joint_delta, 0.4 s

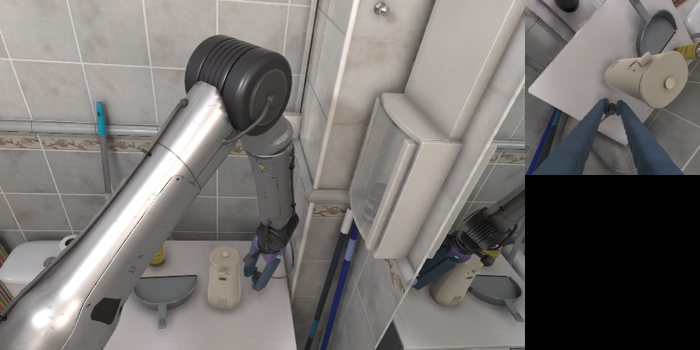R joints 44 46 118 78 16 -63, 601 -396 68, 34 6 -94, 79 53 31, 25. Torso joints 328. Camera -126 -298 1050, 80 -10 -59, -6 -99 8

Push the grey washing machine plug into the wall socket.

R529448511573581551475
